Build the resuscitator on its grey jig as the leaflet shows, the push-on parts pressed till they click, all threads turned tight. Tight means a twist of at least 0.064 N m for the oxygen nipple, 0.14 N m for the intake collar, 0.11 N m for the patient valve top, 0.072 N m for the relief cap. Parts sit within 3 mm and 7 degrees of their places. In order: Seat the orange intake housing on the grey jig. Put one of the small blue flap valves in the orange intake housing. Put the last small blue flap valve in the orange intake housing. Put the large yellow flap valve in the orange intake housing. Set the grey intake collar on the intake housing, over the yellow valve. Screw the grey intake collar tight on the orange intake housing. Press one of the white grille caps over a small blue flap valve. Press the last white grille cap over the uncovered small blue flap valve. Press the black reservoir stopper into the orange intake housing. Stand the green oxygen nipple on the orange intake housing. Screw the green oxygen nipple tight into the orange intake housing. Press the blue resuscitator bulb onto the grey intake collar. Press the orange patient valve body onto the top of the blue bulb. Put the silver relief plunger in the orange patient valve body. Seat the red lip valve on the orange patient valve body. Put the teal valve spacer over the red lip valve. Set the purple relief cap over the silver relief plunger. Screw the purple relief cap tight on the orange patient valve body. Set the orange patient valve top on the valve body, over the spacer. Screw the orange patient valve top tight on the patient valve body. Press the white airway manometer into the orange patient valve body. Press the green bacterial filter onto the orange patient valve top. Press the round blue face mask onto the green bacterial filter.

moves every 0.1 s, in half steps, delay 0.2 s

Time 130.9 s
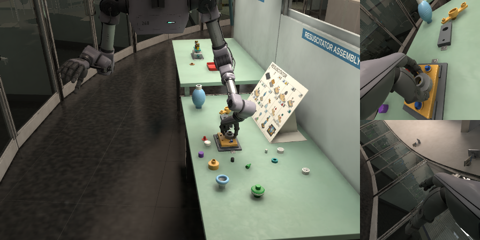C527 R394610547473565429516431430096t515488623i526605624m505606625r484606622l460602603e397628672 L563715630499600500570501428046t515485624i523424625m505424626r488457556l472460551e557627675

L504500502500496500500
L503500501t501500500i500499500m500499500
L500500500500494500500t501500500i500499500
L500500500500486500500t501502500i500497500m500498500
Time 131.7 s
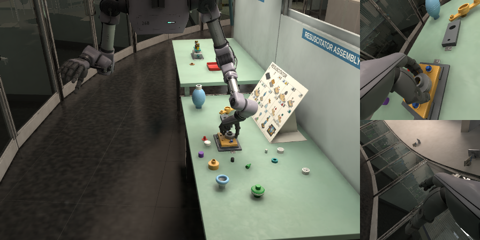C527 R394610547473566429516431430096t515488623i526605624m505606625r484606622l460602603e397628672 L563715630500600500582500443058t515490625i524418625m505417626r488458557l472460552e559626676

L497498499498396501500m500501500r500501504l500501504
L499500498498394501500r500500503l500501504
L497500499498396501500
L498500501498394501500
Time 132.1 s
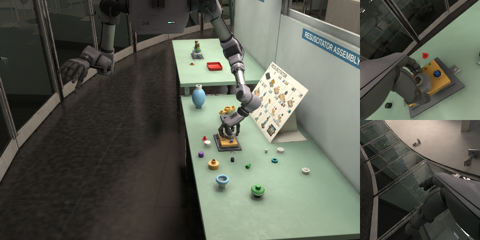C527 R394610547473566429516431430096t515488623i526605624m505606625r484606622l460602603e397628672 L563715630501600501599499515060t515491624i524416625m505415625r489460565l473462558e570617688

L500500500497400499500
L499498498496440500500
L498498497496478500500
hold
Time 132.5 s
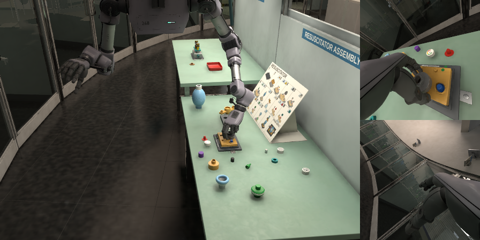C527 R394611548473566429516431430096t515488623i526605624m505606625r484606622l460602603e397628672 L563715630500600501564499577060t515491624i524416625m505416625r489460566l473462559e570610702

hold
hold
hold
Lt500497500i500504500m500503500
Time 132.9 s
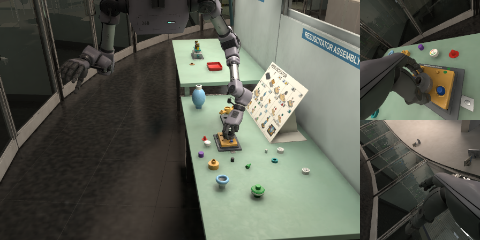C527 R394610547473566429516431430096t515488623i526605624m505606625r484606622l460602603e397628672 L563715630500600499561500579060t515491624i524416625m505416625r489460566l473462559e568609703

Lt500495500i500505500m500505500
L498500501i500505500
Lt500496500i500505500m500505500
Lt500496500i500505500m500505500
Lt500501500i500499500m500505500
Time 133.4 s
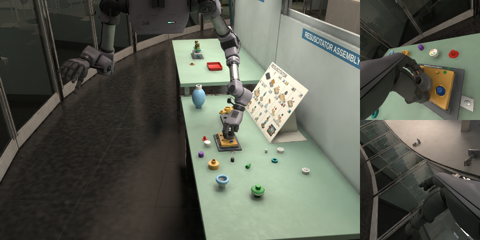C527 R394610547473566429516431430096t515488623i526605624m505606625r484606622l460602603e397628672 L563715630500600499561501579052t515487624i523421625m505420625r489460566l473462559e568609703

Lt500496500i500502500m500501500
Lt500486498i500506499m500505498r500500498l500500498
Lt501477496i499511498m500509497r500500497
Lt501477495i499511498m500510497l500500497
Lt502477495i499513498m500512497r500500497
Lr500500497l500500498
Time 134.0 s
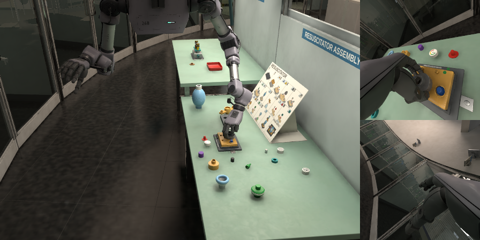C527 R394610547473566429516431430096t515488623i526605624m505606625r484606622l460602603e397628672 L563715630500600499561501579047t515484624i523423625m505422625r489460564l473462557e568609704

Ll500500498
Lr500500497l500500498
hold
Lr500499497l500499498
hold
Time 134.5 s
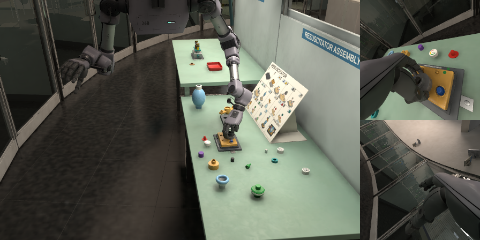C527 R394610547473566429516431430096t515488623i526605624m505606625r484606622l460602603e397628672 L563715630500600499561501579046t515484624i523423625m505423625r489460560l473462555e568609704

L502498499
Lr500499499l500499498
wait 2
L502498499502528499500r500499499l500499499
L502498499502550499500
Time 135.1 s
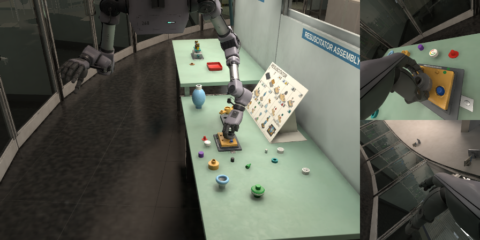C527 R394610547473566429516431430096t515488623i526605624m505606625r484606622l460602603e397628672 L563715630500600499561501579046t515484624i523423625m505423625r488458557l472460551e568609703

L502498499500536500500
L502498499500512500500
hold
hold
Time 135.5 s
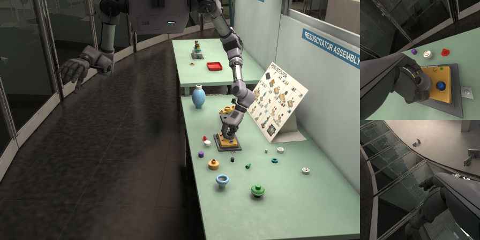C527 R394610547473565429516431430096t515488623i526605624m505606625r484606622l460602603e397628672 L563715630500600500577500563046t516484624i523423625m505423625r488457556l472460550e571610699

L500498500500528500500
L500498500500550500500
L502498499501536502500
L502498499500514500500
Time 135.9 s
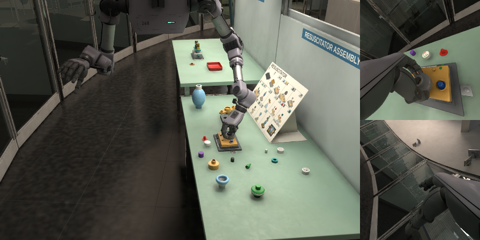C527 R394610548473566429516431430096t515488623i526605624m505606625r484606622l460602603e397628672 L563715630500600500583500556046t515484624i523423625m505423625r488457556l472460550e572611698

hold
L500498500500500500500
L502498499500504500500
L502498499500526500500
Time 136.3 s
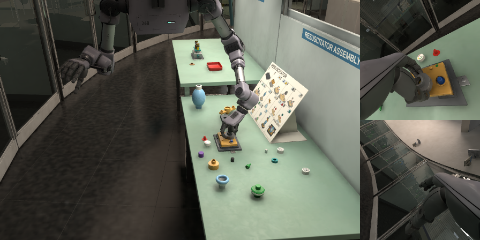C527 R394610547473566429516431430096t515488623i526605624m505606625r484606622l460602603e397628672 L563715630500600499591500541046t516484624i523423625m505423625r488457556l472460550e572612695

L502498499500546500500
L502498499502536499500
hold
L500498500500502500500
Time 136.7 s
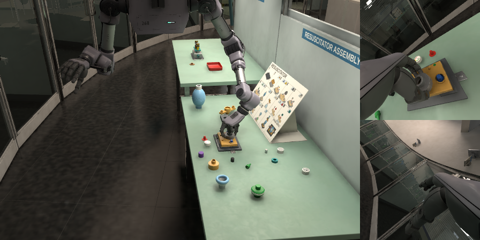C527 R394610547473565429516431430096t515488623i526605624m505606625r484606622l460602603e397628672 L563715630500600499597500524046t516484624i523423625m505423625r488457556l472460550e572614692

hold
hold
L502498499500528500500
L503498501500550500500
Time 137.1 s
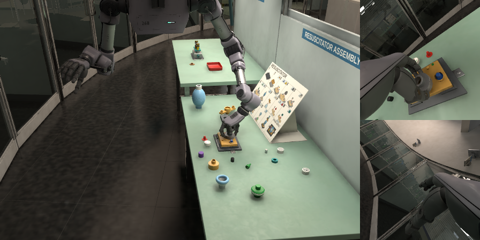C527 R394610547473566429516431430096t515488623i526605624m505606625r484606622l460602603e397628672 L563715630500600500598500519046t516484624i523423625m505423625r488457556l472460550e572615690

L502498499502536499500
hold
L500498500500502500500
hold
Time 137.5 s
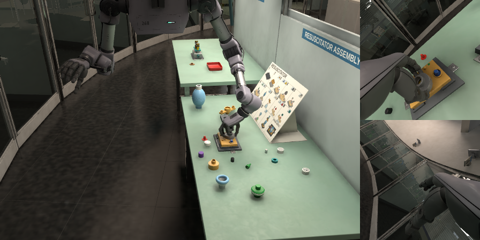C527 R394610547473565429516431430096t515488623i526605624m505606625r484606622l460602603e397628672 L563715630500600500600500495046t515484624i523423625m505423625r488457556l472460550e570618686

hold
L502498499500526500500
L503498501500550500500
L502498499500536500500
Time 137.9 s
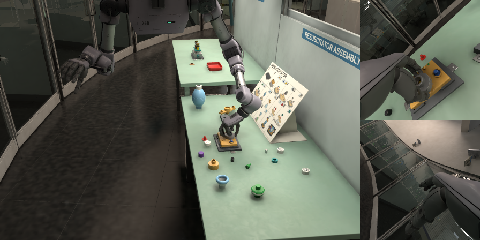C527 R394610547473566429516431430096t515488623i526605624m505606625r484606622l460602603e397628672 L563715630500600500600500491046t515484624i523423625m505423625r488457556l472460550e570618686

L500498500502514499500
hold
hold
L503498501500526500500
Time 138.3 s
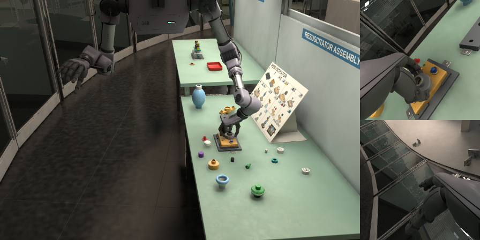C527 R394610547473565429516431430096t515488623i526605624m505606625r484606622l460602603e397628672 L563715630500600500595500470046t515484624i523423625m505423625r488457556l472460550e566621682

L503498501500550500500
L502498499500538500500
hold
hold
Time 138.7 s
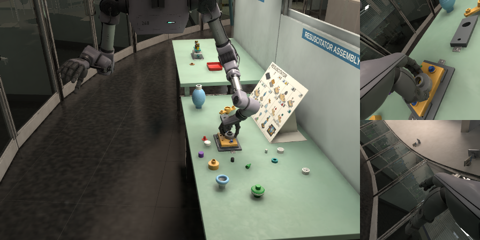C527 R394610547473565429516431430096t515488623i526605624m505606625r484606622l460602603e397628672 L563715630499600500587500450046t515484624i523423625m505423625r488457556l472460550e563623679

hold
L502498499500528500500
L503498501500550500500
L500498500500536500500
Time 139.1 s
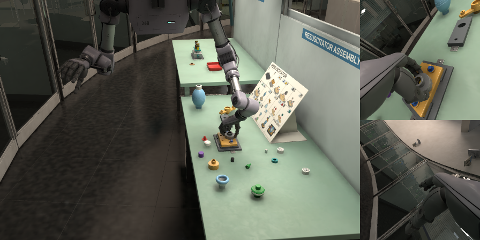C527 R394610547473566429516431430096t515488623i526605624m505606625r484606622l460602603e397628672 L563715630499600500584500446046t515484624i523423625m505423625r488457556l472460550e562624678

hold
hold
hold
Lt501483497i499510499m500509498
